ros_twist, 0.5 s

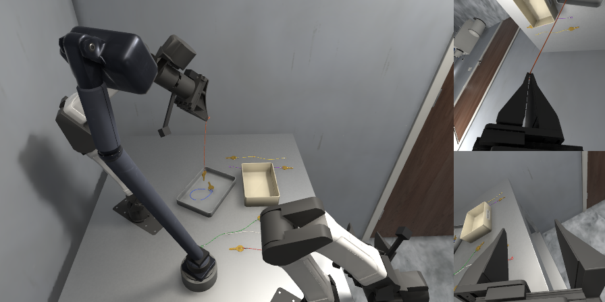R 288 -342 134, 85 43 -30, 36 -90 -24, 75. L 245 152 341, 65 -33 -68, 22 94 -25, 3. Camera -351 -318 810, 66 43 -61, 55 -83 1

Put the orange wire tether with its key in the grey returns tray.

right_twist: {linear: {x: 0.000, y: 0.000, z: 0.000}, angular: {x: 0.00, y: 0.00, z: 0.00}}
right_gripper: {position: 0.075}
left_twist: {linear: {x: -0.017, y: 0.042, z: -0.157}, angular: {x: 0.40, y: 0.42, z: -0.14}}
left_gripper: {position: 0.000}
